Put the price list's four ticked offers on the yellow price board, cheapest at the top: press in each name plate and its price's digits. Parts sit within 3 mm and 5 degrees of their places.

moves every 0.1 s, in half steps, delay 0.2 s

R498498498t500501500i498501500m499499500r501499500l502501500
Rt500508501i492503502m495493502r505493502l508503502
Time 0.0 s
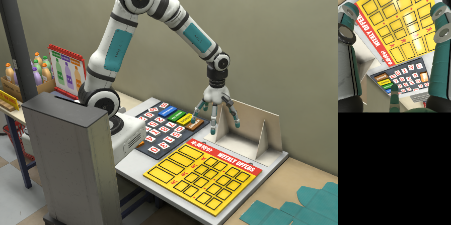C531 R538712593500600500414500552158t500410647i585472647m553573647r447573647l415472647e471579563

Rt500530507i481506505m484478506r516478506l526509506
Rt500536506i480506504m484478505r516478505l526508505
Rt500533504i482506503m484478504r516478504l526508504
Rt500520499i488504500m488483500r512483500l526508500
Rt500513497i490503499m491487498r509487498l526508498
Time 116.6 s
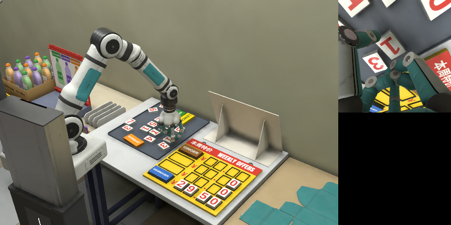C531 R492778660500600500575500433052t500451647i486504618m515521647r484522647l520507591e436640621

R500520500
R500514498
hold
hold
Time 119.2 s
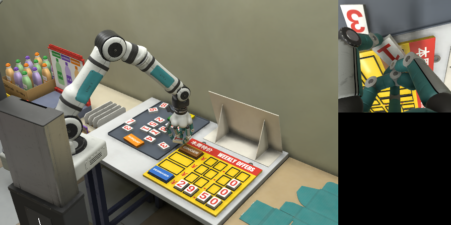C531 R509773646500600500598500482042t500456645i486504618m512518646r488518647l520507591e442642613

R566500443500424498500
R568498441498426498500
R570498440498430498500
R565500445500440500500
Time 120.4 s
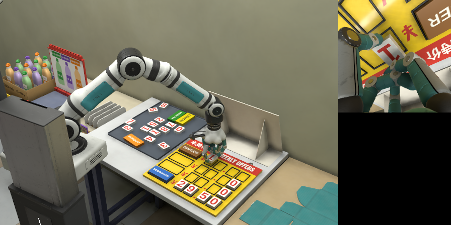C531 R539777621500600499565500576042t500456645i486504618m512518646r488518647l520507591e458654604

R494504499500500496500
R494510499499498494500
R494512499
R498510498502500498500
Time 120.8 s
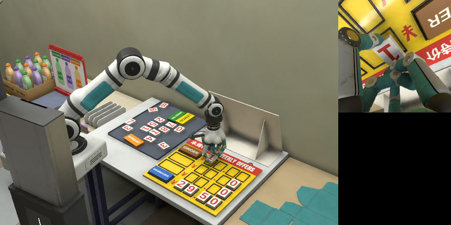C531 R539778621503600499565499576042t500456645i486504618m512518646r488518647l520507591e458654604

R498506498
hold
hold
hold
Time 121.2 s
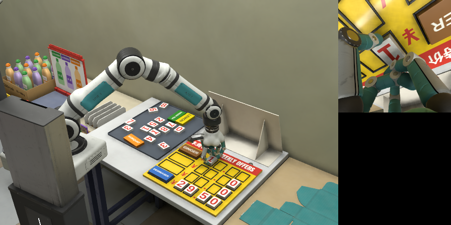C531 R539780620504600500565498576042t500456645i486504618m512518646r488518647l520507591e458654604

hold
hold
R496496500
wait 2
R498498500
hold
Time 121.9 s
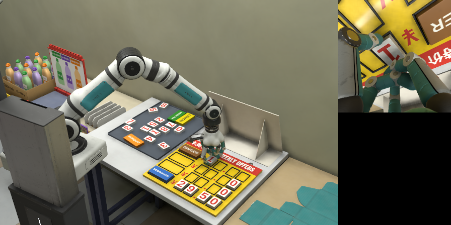C531 R539780621504600499565498576042t500456645i486504618m512518646r488518647l520507591e458654604

Rt500497500m503504500r497504500
Rt500495500m505507500r495507500
Rt500494500m507510500r493510500
Rm504506500r495506500
Rt500499501m501500500r499500500
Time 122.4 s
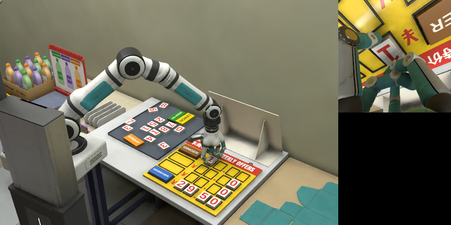C531 R539780621504600499565498576053t500452645i486504618m516523646r484523647l520507591e458654604

Rm498496501r502496500
hold
hold
hold
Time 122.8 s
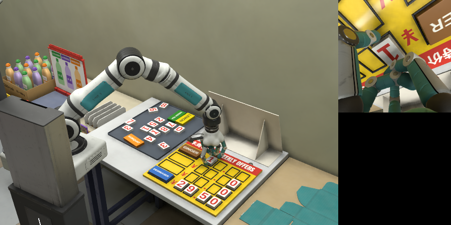C531 R539780621504600499565498576054t500451646i486504618m516523647r484522647l520507591e458654604

hold
R498474498496500504500
R495456494495500509500
R479464474495500511500
R463490452497500510500
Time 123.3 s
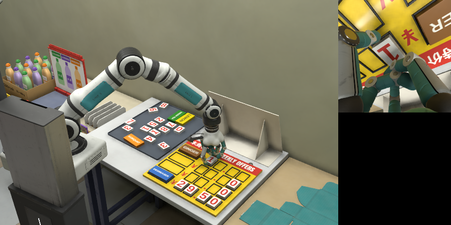C531 R539777621502600498565500576052t500451646i486504618m516522647r484522647l520507591e457653604

R470512461499500506500
R488526485498500502500
R496540500
R498542500
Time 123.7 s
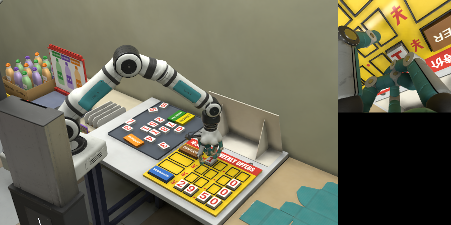C531 R533776613496600496565505576052t500451646i486504618m516522647r484522647l520507591e457652601

R494540497m500504502r500504502
R491530495m499509505r499510505
R491500495m496511505r501513506
R491472495m494513504r502515505
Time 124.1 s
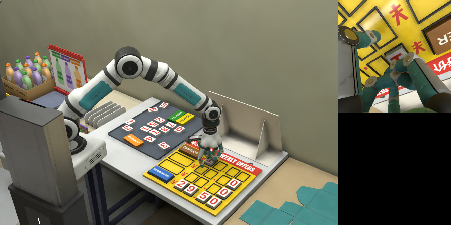C531 R534778614498600497565503576048t500451646i486504618m516517644r485517644l520507591e457653602

R496470498m495514504r502516505
R498480500m501501501r500503501
Rm504494499r498494498
Rm504491498r498490497
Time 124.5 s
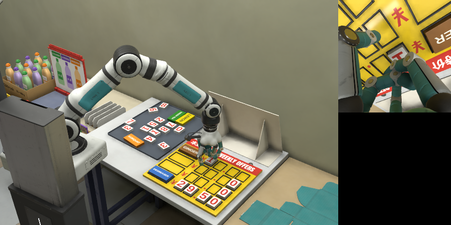C531 R533774614496600496565506576062t500451646i486504618m510531649r487532650l520507591e455651601

R496498502m502494498r499492497
R488496523m501497499r500495499
R477494549
R468494574502500498500
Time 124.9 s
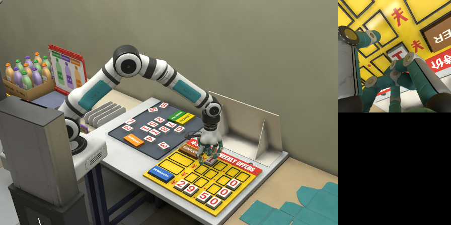C531 R532774616496600496565506576053t500451646i486504618m515522647r484523647l520507591e455650602

R461496591
R456498601
R455498607502500498500
R453496610504500498500
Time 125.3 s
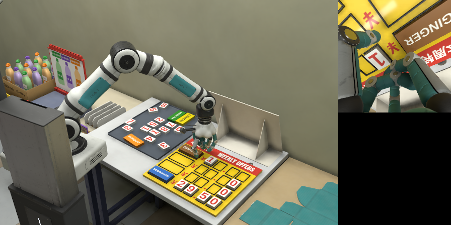C531 R526774631497600496565505576052t500451646i486504618m515522647r485521647l520507591e451648610

R451496610
R451498610504498498500
R453498610504498498500
R457498603
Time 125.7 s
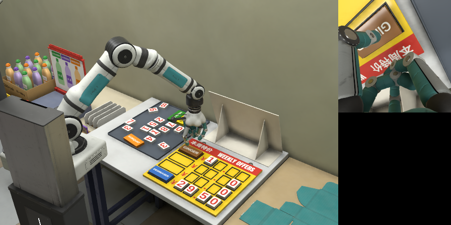C531 R517773655498600497565503576052t500451646i486504618m515522647r485521647l520507591e446648620

R460498597504500500500
R465500584
R469504570
R479514546502500500500
